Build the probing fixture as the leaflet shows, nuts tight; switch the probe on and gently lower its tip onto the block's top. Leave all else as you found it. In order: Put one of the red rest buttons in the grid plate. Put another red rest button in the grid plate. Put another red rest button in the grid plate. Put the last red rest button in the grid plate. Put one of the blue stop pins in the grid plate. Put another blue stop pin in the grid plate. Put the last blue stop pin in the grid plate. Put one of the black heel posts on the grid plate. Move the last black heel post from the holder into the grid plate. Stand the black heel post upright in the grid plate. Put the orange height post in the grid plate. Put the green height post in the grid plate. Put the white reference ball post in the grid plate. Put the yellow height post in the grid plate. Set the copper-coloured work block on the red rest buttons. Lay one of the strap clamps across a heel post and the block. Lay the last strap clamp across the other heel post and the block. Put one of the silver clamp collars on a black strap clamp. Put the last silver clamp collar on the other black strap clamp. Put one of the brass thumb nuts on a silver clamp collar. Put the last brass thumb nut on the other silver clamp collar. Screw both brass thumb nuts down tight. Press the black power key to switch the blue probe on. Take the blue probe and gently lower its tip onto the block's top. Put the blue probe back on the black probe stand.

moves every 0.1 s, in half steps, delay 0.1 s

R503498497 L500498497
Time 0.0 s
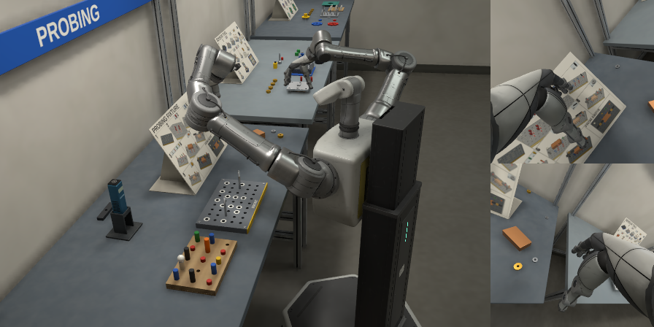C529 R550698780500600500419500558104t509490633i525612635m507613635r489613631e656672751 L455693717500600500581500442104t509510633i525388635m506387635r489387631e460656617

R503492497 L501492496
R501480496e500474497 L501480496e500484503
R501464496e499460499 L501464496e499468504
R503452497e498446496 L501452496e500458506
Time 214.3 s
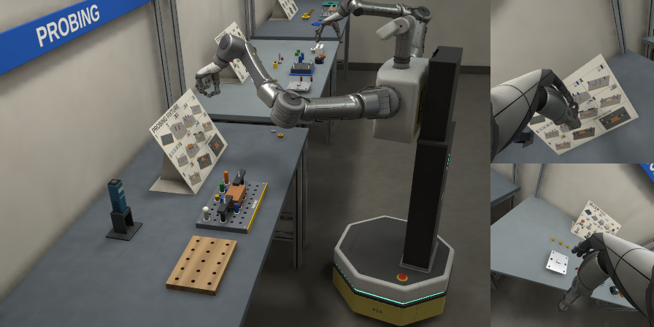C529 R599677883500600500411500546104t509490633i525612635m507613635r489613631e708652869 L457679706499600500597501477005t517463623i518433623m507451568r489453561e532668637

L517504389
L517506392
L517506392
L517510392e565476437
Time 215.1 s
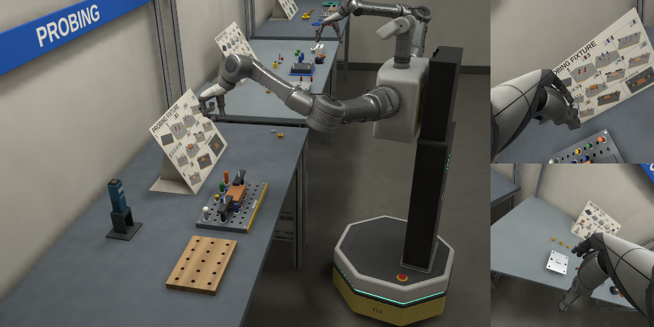C529 R599677883500600500411500546104t509490633i525612635m507613635r489613631e708652869 L464684658500600500597500477005t517463623i518433623m507451568r489453561e562659608

L517524394
L517528394
L518530397
L518536400
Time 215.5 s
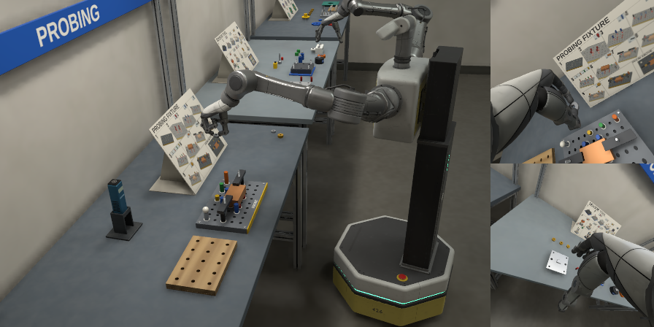C529 R599677883500600500411500546104t509490633i525612635m507613635r489613631e708652869 L467691635500600500597500477005t517463623i518433623m507451568r489453561e576650604

L518540400
L516548401
L515554409
L514564416t500493497i501504499
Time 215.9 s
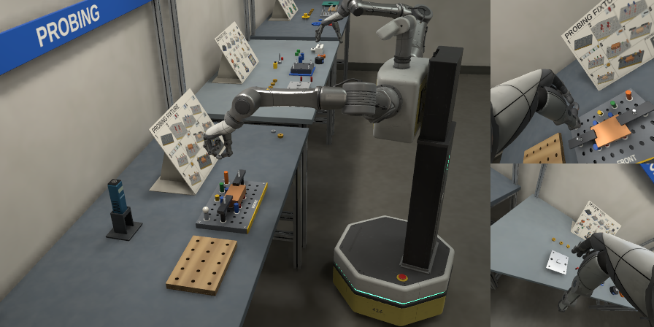C529 R599677883500600500411500546104t509490633i525612635m507613635r489613631e708652869 L470702614500600501597500477005t517463623i518433623m507451568r489453561e582646603

L513570423
L510576441
L508576461
L506564481t500494498i501506498
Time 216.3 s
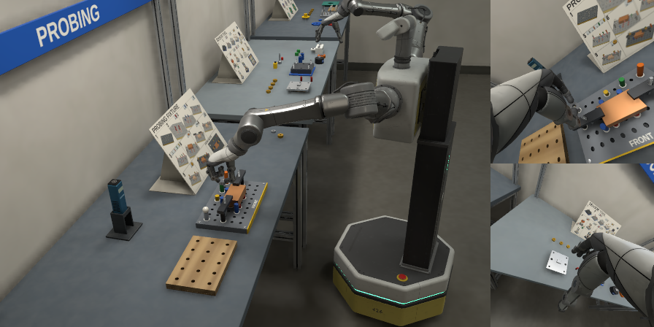C529 R599677883500600500411500546104t509490633i525612635m507613635r489613631e708652869 L472718600500600501597500477004t518462622i519432624m507451568r489453561e581648603

L505546494
L503520500
hold
L504498501
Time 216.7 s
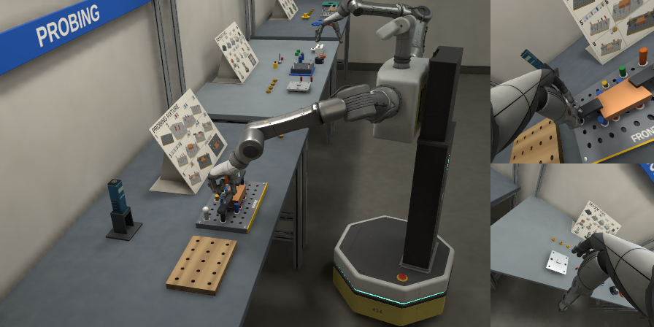C529 R599677883500600500411500546104t509490633i525612635m507613635r489613631e708652869 L472725599500600500597500477004t518462622i519432624m507451568r489453561e579649603

hold
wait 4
L501498501
hold
L503498503
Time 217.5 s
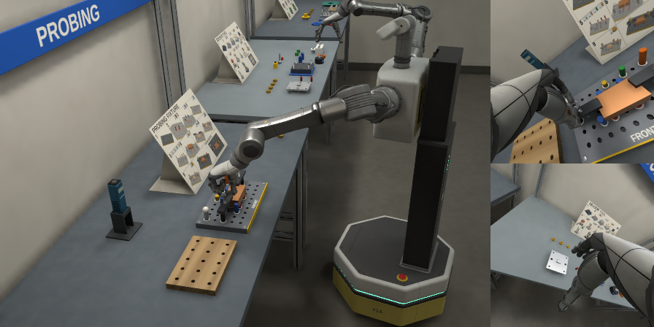C529 R599677883500600500411500546104t509490633i525612635m507613635r489613631e708652869 L472725600500600500597500477004t518462622i519432624m507451568r489453561e580649603

Lt500495498
hold
hold
L503498497510500501500
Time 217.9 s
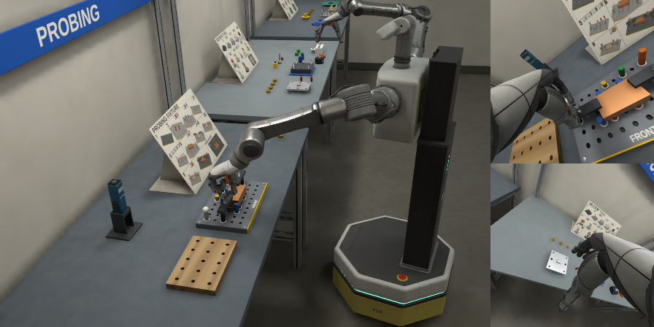C529 R599677883500600500411500546104t509490633i525612635m507613635r489613631e708652869 L472725600500600500597500477004t518462622i519432624m507451568r489453561e580649603

L504498496518500501500
L504498496521500500500
L504498496523500502500
L503498497523500502500
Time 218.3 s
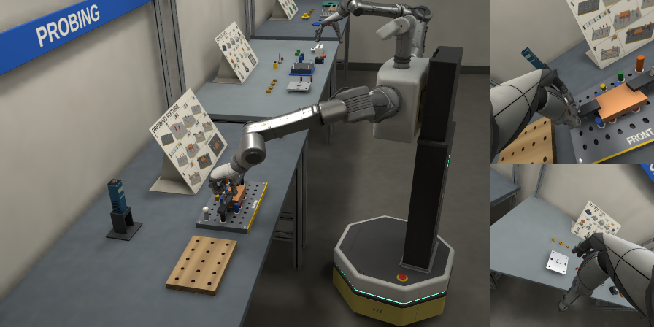C529 R599677883500600500411500546104t509490633i525612635m507613635r489613631e708652869 L473725600499599515597504478004t518462622i519433624m507451568r489453561e578651602

L504500496521500500500
L503500497513500501500
L503502500
L504504501
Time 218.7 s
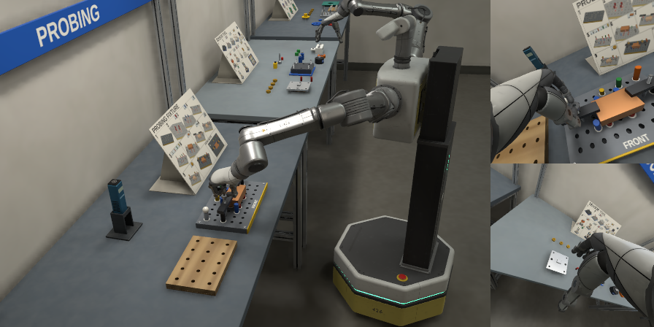C529 R599677883500600500411500546104t509490633i525612635m507613635r489613631e708652869 L473726599499597525597507478004t518462622i519433624m507451568r489453561e577653602

L501506501
L501510501
L503514500
L503514500
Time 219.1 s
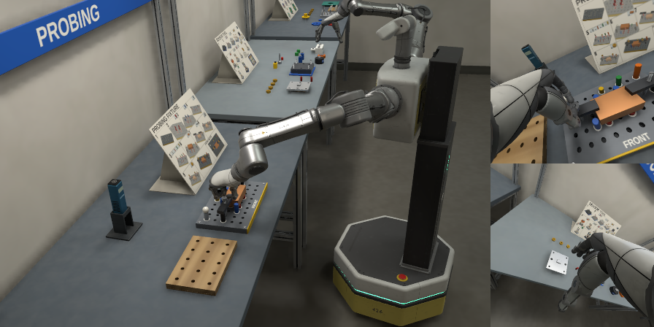C529 R599677883500600500411500546104t509490633i525612635m507613635r489613631e708652869 L473728599499597525597507478004t518462622i519432624m507451568r489453561e576654602

L501514501t500495499i501507497
L503510500
L504504501t500496499i500505498
L504500501t500498499i500501499
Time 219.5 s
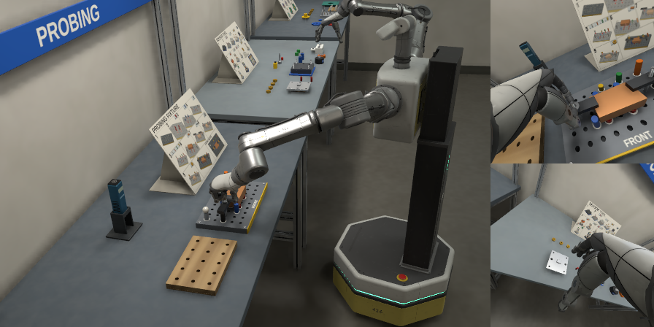C529 R599677883500600500411500546104t509490633i525612635m507613635r489613631e708652869 L473731599499597525597507478004t518462622i519433624m507451568r489453561e575655602

Lt500500499i500499500
Lt500501500
Lt500502500i500499500
Li500498500
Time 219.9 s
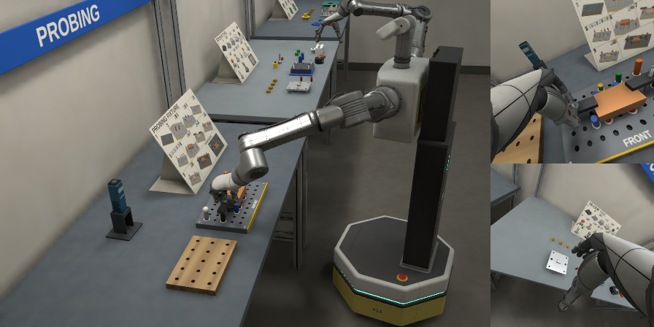C529 R599677883500600500411500546104t509490633i525612635m507613635r489613631e708652869 L473731599499597525597507478006t517463622i518431624m507451568r489453561e575655602

Lt500504500i500496500
Lt499506500i500496500m500501504r500502504
Lt499506500i499498500m500501506r500503507
Lm500500506r500503507
Lm500500507r500501506
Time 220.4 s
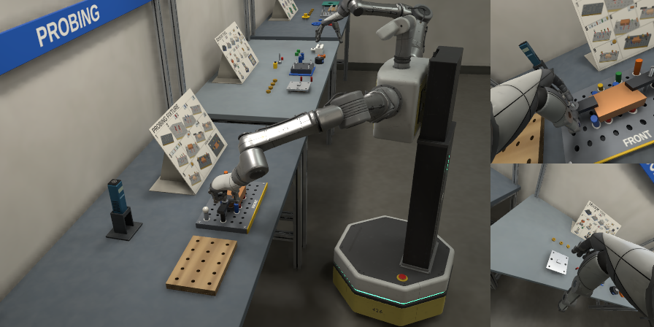C529 R599677883500600500411500546104t509490633i525612635m507613635r489613631e708652869 L473731599499597525597507478013t516469622i518428624m507452573r489456567e575655602

Lm500501506r500500504
L501498501499500499500m500501505
L499498504486500498500m500500502
L496498507472500499500m500500501
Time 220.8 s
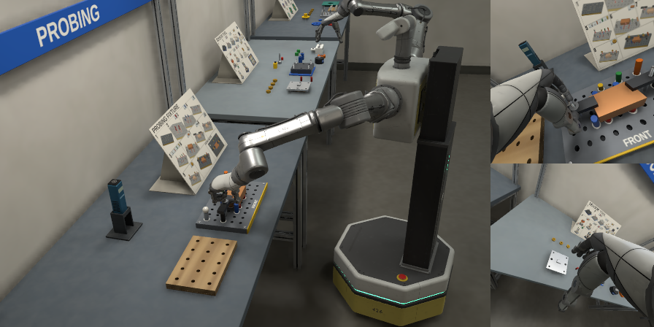C529 R599677883500600500411500546104t509490633i525612635m507613635r489613631e708652869 L473732599500598521597505478013t516470622i518428624m507453580r489456571e576654602

L496496510467498500500
L495496512469498502500
L493496510480500501500
L492496506
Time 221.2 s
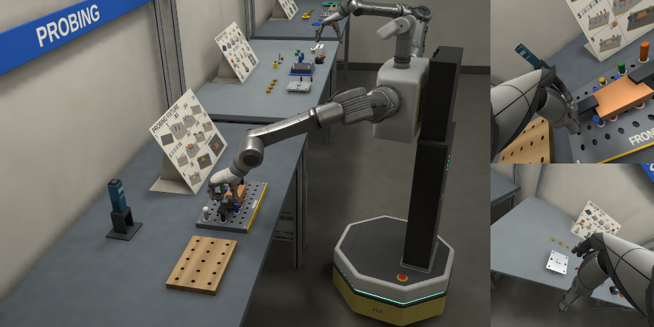C529 R600678883500600500411500546104t509490633i525612635m507613635r489613631e708652869 L471731601500600501598500478013t516470622i518428624m507453580r489456571e577652603

hold
hold
L510498498t500499500
L518498498
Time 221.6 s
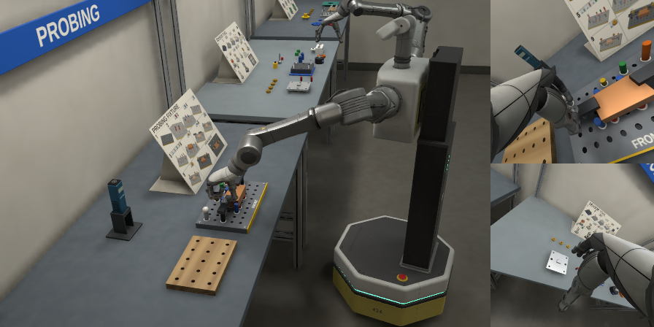C529 R599677883500600500411500546104t509490633i525612635m507613635r489613631e708652869 L471731601500600500598500478014t516471622i518428624m507453580r489456571e577652603

L518498498
L514498496
hold
Lt500502500i500499500
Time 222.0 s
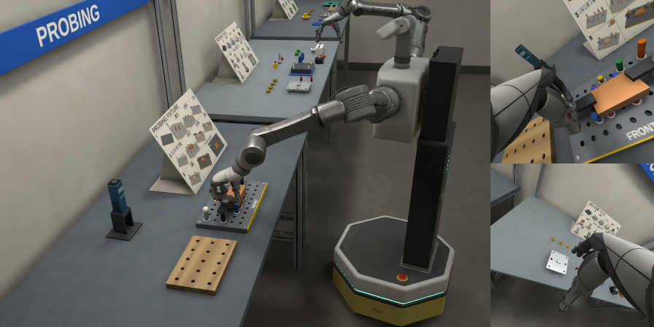C529 R599677883500600500411500546104t509490633i525612635m507613635r489613631e708652869 L474731600500600500598500478014t516470622i518428624m507453580r489456571e579650602

L496494502t500503500i500498499
L492492503
L494494503i500499500
hold
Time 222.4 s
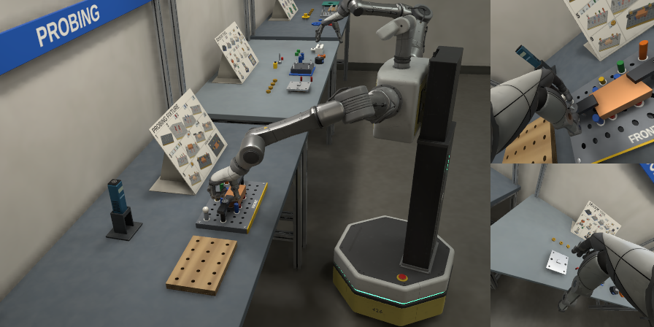C529 R599677883500600500411500546104t509490633i525612635m507613635r489613631e708652869 L472731601500600500598500478017t516473622i518426623m507453580r489456571e578651603

hold
L503478503
L506462511
L515466543499506501500
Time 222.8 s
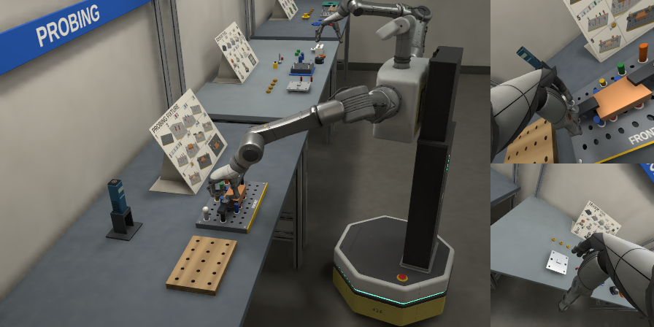C529 R599677883500600500411500546104t509490633i525612635m507613635r489613631e708652869 L472727602500600500598500478018t516473622i518426624m507453580r489456571e579649603

L524478578499510501500e523484499
L529488596500510500500
L531494603501512499500
L531500606501512499500
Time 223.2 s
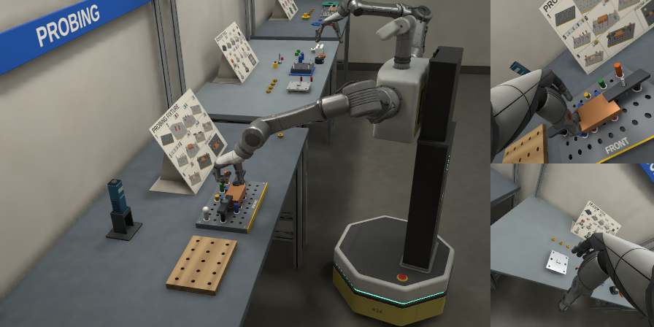C529 R600677883500600500411500546104t509490633i525612635m507613635r489613631e708652869 L478724621500600499596500471018t516473622i518426624m507453580r489456571e584645603

L531502606501512501500
L532504607501512501500
L532504607503512500500
L532504607503512500500
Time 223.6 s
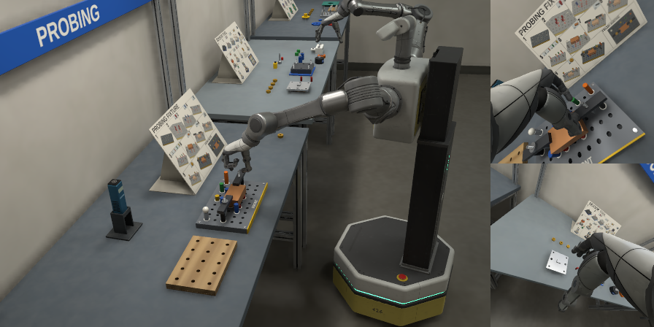C529 R600678883500600500411500546104t509490633i525612635m507613635r489613631e708652869 L484725645500600499593500462018t516473622i518426624m507453580r489456571e584643604

L532506605501512499500
L532506605501512499500
L531506606503512500500
L531508606501512501500
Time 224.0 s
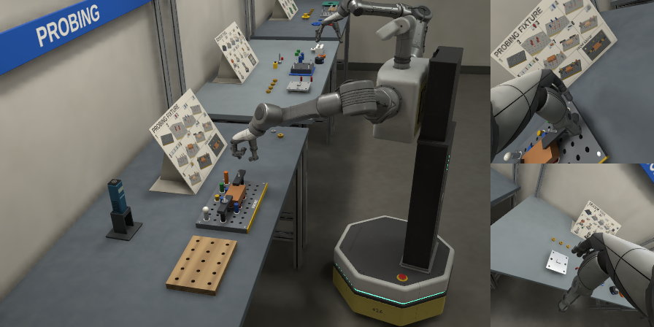C529 R599678883500600500411500546104t509490633i525612635m507613635r489613631e708652869 L491726668500600500589500454018t516473622i518426624m507453580r489456571e579648604

L532508605500512500500
L532508605501512499500
L531508606503512500500
L531508606501512501500
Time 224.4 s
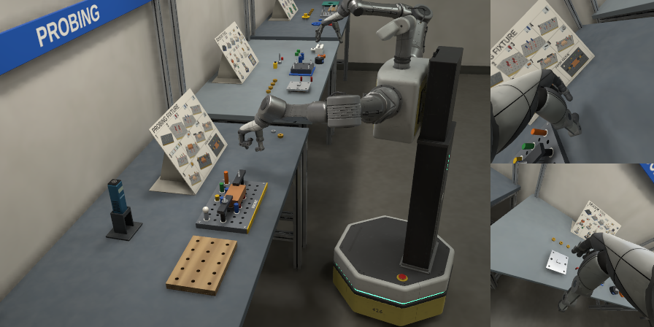C529 R599678883500600500411500546104t509490633i525612635m507613635r489613631e708652869 L498729692500600500585500447018t516473622i518426624m507453580r489456571e567660605

L531510603500512500500e424570531
L532510605501514499500
L532510607501514499500
L531512606500512500500
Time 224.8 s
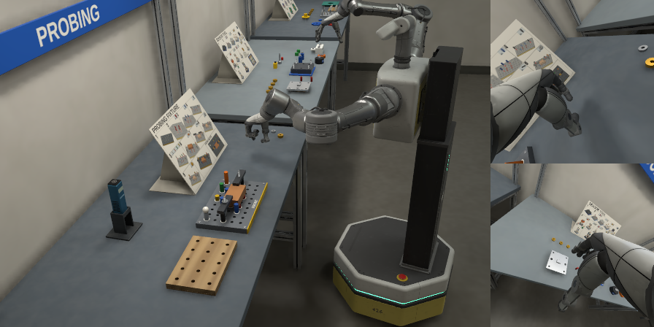C529 R599678883500600500411500546104t509490633i525612635m507613635r489613631e708652869 L504731715500600500579500439018t516473622i518426624m507453580r489456571e550676614

L532512605501512501500
L532512605501512501500
L531514603500512500500
L531514603500512500500e441550598
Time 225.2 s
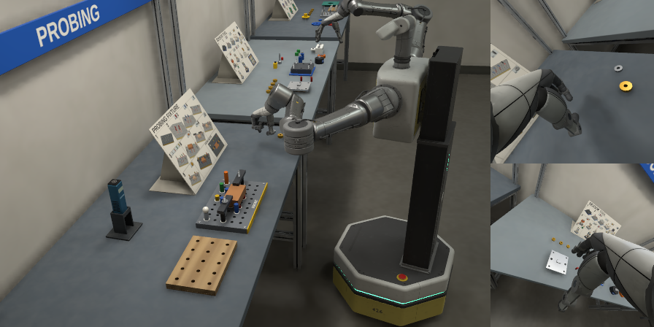C529 R599678883500600500411500546104t509490633i525612635m507613635r489613631e708652869 L511734739500600500573500432018t516473622i518426624m507453580r489456571e534691632

L531516603501512501500e450542597
L531518603501512501500
L530520600501510501500
L529522593501510501500
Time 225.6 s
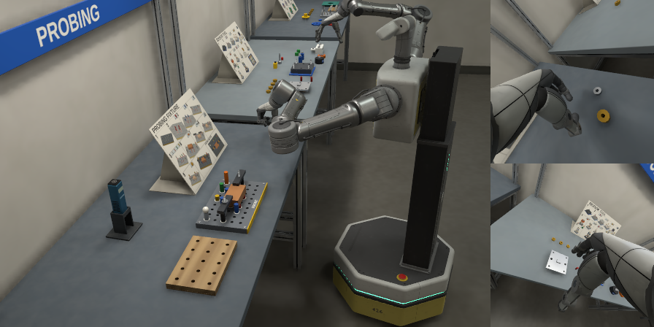C529 R599678883500600500411500546104t509490633i525612635m507613635r489613631e708652869 L517738762500600499567500426018t516473622i518426624m507453580r489456571e524700655

L525528579501510499500
L515532549
L506532517501502501500
L501522501
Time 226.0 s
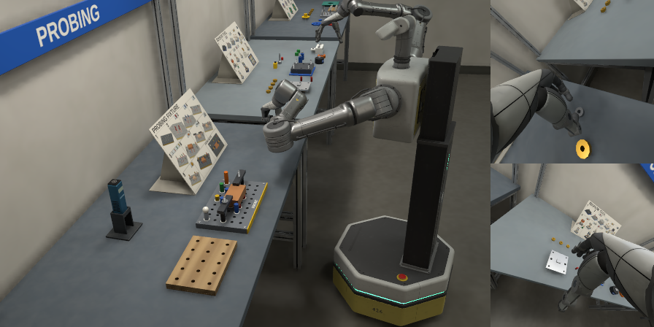C529 R599678883500600500411500546104t509490633i525612635m507613635r489613631e708652869 L521745774500600499564499423018t516473622i518426624m507453580r489456571e523707667

hold
hold
hold
hold
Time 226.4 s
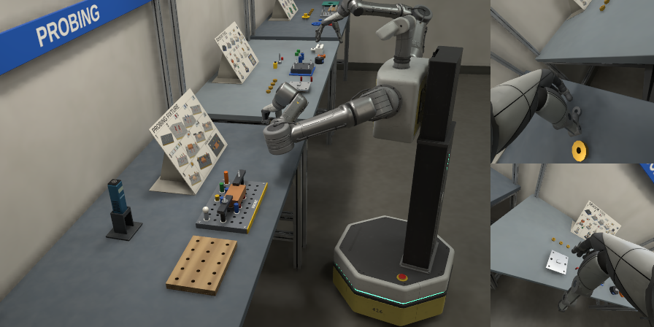C529 R600678883500600500411500546104t509490633i525612635m507613635r489613631e708652869 L521747774500600500564500423018t516473622i518426624m507453580r489456571e523708667

hold
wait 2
L500498494
hold
hold
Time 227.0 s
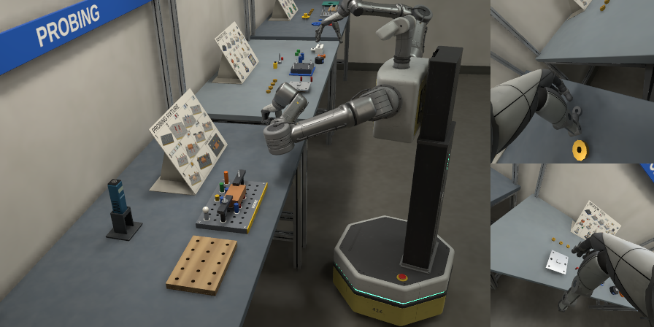C529 R600678883500600500411500546104t509490633i525612635m507613635r489613631e708652869 L521746774500600500564500423018t516473622i518426624m507453580r489456571e523707666

hold
L501502496
L500506494
L500512494
L501516496
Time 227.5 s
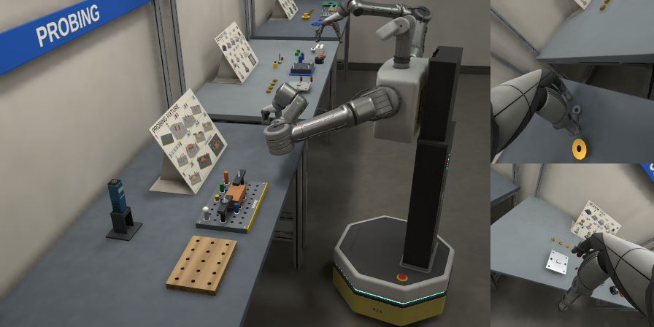C529 R600678883500600500411500546104t509490633i525612635m507613635r489613631e708652869 L520747773500600500564500423018t516473622i518426624m507453580r489456571e523708665

L501518496
L501516496t500499500i500502500
L501510499t501495500i501505500
L501506499
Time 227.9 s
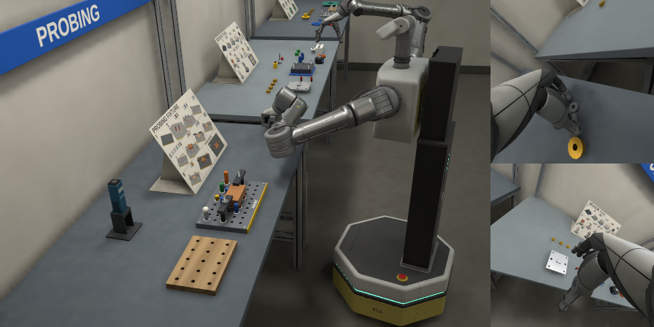C529 R600678883500600500411500546104t509490633i525612635m507613635r489613631e708652869 L520751773500600500564500423017t516473622i518426623m507453580r489456571e524711665

Lt501495500i501505500
L501506496t501496500i500504500
Lt501496500i500504500
Lt501496500i500504501
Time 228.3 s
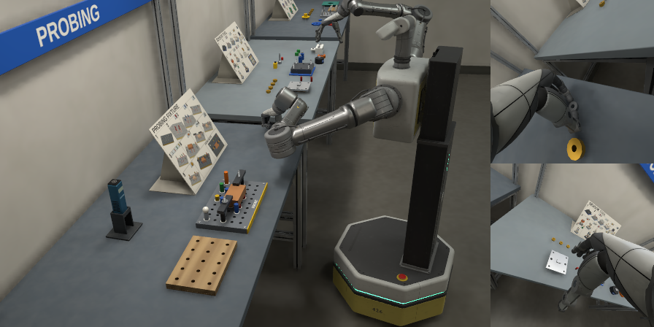C529 R600678883500600500411500546104t509490633i525612635m507613635r489613631e708652869 L520751773500600500564500423009t517467622i518431623m507453580r489456571e524711665

Lt500499500i500501500
Lt500496499i500504499m500500497r500500498
Lt500495498i501504498r500500497
Lt500495499i501505499m500500496r500500497
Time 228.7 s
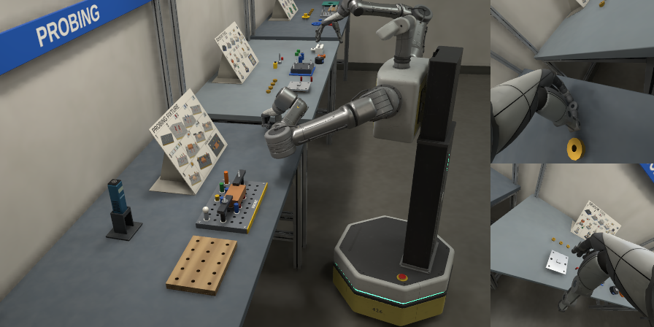C529 R600678883500600500411500546104t509490633i525612635m507613635r489613631e708652869 L520751773500600500564500423008t517466622i518432623m507453578r489456570e524711665

Lt500495499m500500497r500500497
L503500497t500495499m500500497r500500497
L503494497t500495499m500500497r500500497
L501488496
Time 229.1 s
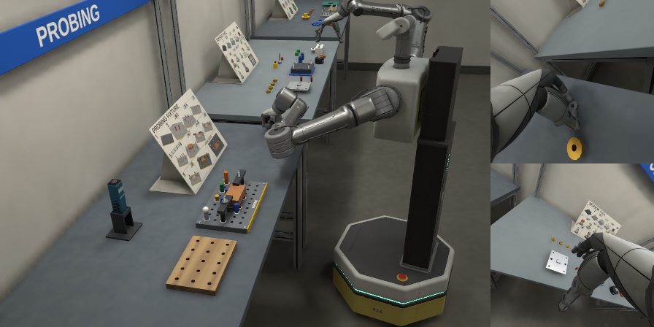C529 R600678883500600500411500546104t509490633i525612635m507613635r489613631e708652869 L520751773500600500564500423007t517465622i519432623m507453574r489456566e524711665

L500480494t500495499i501506498m500500497r500499497
L498470485500498500500e497476489
L494464471500496500500t500495499m500500497r500499497e499470475
L484464443500492500500e506466449
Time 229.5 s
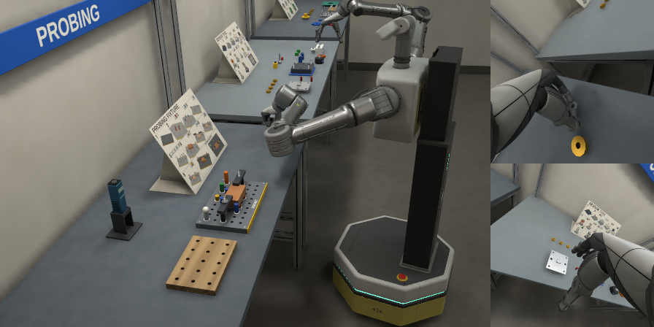C529 R599678883500600500411500546104t509490633i525612635m507613635r489613631e708652870 L520746771500600500564500424006t517465622i519433623m507453571r489455563e524706662

L478468418500488500500t500494498m500499497r500499498e515464424
L474470404500486500500e524462411
L472472397500486500500e533458403
L471474395499486499500
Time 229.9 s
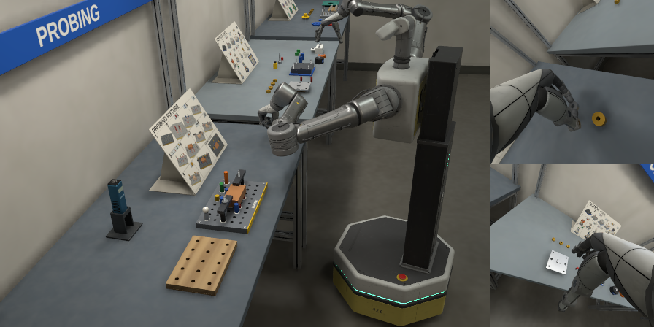C529 R599677883500600500411500546104t509490633i525612635m507613635r489613631e708652869 L515740753499600500571501430007t517465622i519433623m507452568r489454560e529697643

L471476395499484499500
L471478395500484500500
L471480395500486500500
L472480394499486499500
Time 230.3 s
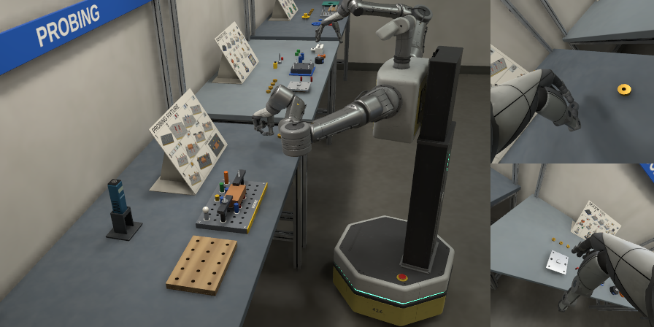C529 R599678883500600500411500546104t509490633i525612635m507613635r489613631e708652869 L508735730500600500579501438007t517465622i519433623m507452568r489454560e541686622

L472482394499484499500
L471482395500484500500
L471482395500484500500
L472482394500484500500t500495499m500499500r500499500
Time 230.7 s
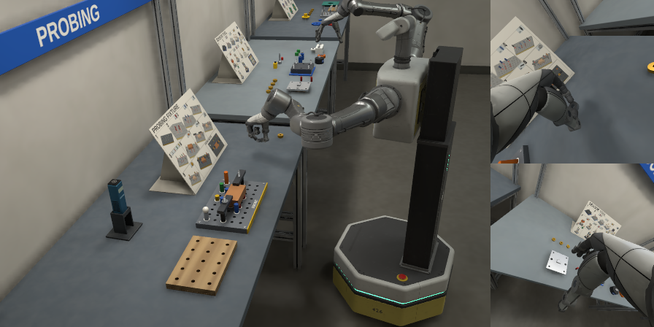C529 R599678883500600500411500546104t509490633i525612635m507613635r489613631e708652869 L502731707500600500585500448005t517464622i519434623m507452568r489454560e558670609

L472482394499484501500t500495499
L472482394497484500500t500495499
L471484395499484499500i500505498
L471484395500484500500
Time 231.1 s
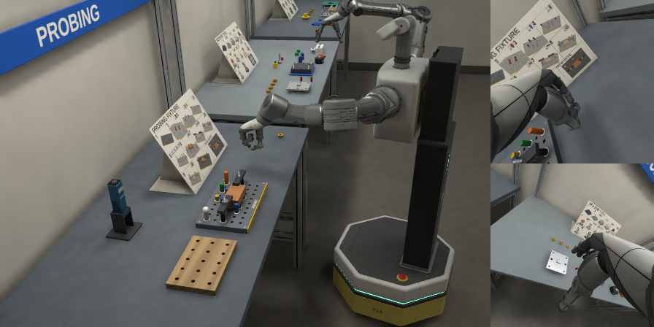C529 R600677883500600500411500546104t509490633i525612635m507613635r489613631e708652869 L495727684500600500591500458005t517464622i519434623m507451568r489453560e573654604

L472484394499484501500
L472484394499486501500e540466498
L472484397500486500500t500496499i500503500
L474486404500486500500t500497499i500502500
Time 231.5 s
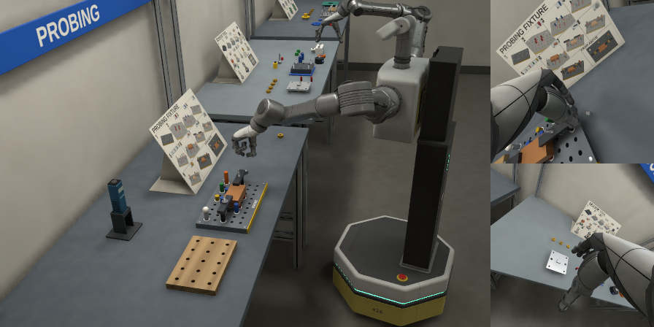C529 R600678883500600500411500546104t509490633i525612635m507613635r489613631e708652869 L488724661500600500595500469000t518459621i519439621m507451568r489453560e582645604

L479490413500486500500t500500502i500499503m500502512r500503511
L484498437499490501500t500499502i500501502
L493506466t500498502i500502502
L498506487t500496500i500505500
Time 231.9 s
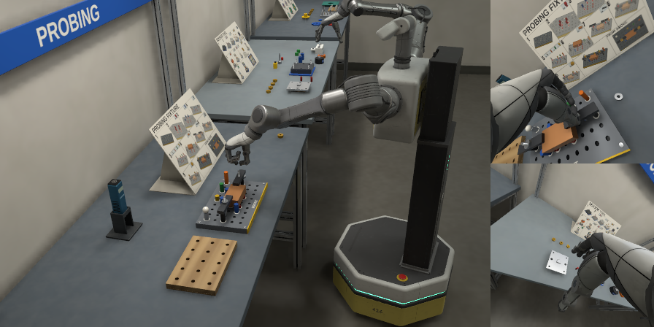C529 R600677883500600500411500546104t509490633i525612635m507613635r489613631e708652869 L484723644500600500597500477000t518458622i519439624m507453578r489457570e585643604

L500502497500498500500i500505500
Lt500497499i500503499
L503498500t501493498i501505497m500500498r500500497
Lt501492497i501506496m500500496
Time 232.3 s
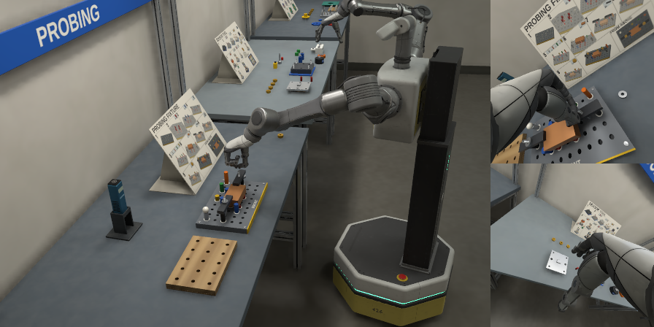C529 R599678883500600500411500546104t509490633i525612635m507613635r489613631e708652869 L483724644500600500597500478000t519455623i519442624m507453580r489456571e584643604

Lt501493497r500500497
Li501506497m500500497r500500497
Lm500500497r500500497
Lm500500497r500500497
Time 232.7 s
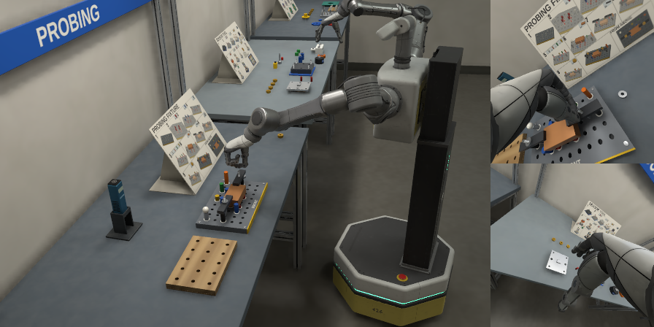C529 R599678883500600500411500546104t509490633i525612635m507613635r489613631e708652869 L483724644500600500597500478000t519454622i519443624m507453575r489456567e585643604

Lm500500497r500499497
Lm500500497r500499497
L503498503m500500497r500499497
Lm500500497r500499497
